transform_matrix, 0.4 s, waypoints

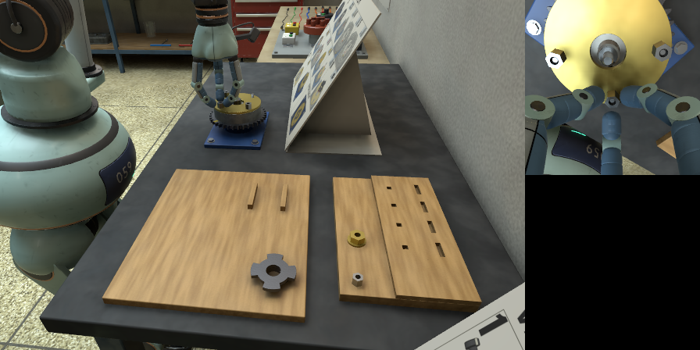R 267 93 949, -1 -1 -100, 17 -98 0, 17, tips 0 -17 146, 14 8 147, -15 8 147. Base. Camera 443 -610 1246, -11 82 -57, 99 11 -3
matrix: 0.985 0.174 -0.007 0.267 0.174 -0.985 -0.005 0.093 -0.008 0.004 -1.000 0.949; gripper: 0.017; thumb: 0.000 -0.017 0.146; index: 0.014 0.008 0.147; middle: -0.015 0.008 0.147
base: 0.000 0.000 0.000

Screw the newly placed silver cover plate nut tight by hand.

matrix: 0.438 0.899 -0.010 0.267 0.899 -0.438 -0.007 0.093 -0.011 -0.006 -1.000 0.949; gripper: 0.018; middle: -0.015 0.009 0.147
